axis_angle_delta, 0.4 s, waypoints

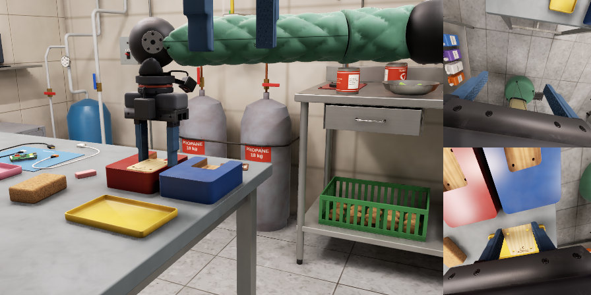R 1035 -10 88, -1 4 -100, -100 -9 1, 55. L 731 215 302, 0 0 -100, 0 -100 0, 110. Camera 520 576 299, 52 -82 -24, -85 -53 -1

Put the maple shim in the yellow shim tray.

right position: 0.6 6.5 -3.9; rotation: -0.49 -0.62 -0.61 0.6; gripper: 5.1
left position: 0.0 0.0 0.0; rotation: 0.67 -0.72 0.18 0.1
